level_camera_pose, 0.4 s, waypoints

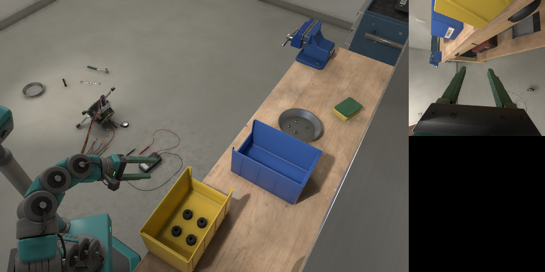R -164 884 570, 77 52 36, -38 83 -39, 52. Camera 1806, 1 78 62, 100 -1 0
R459721392577552536462583461052

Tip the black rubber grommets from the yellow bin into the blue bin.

R455710377582543536451587508052
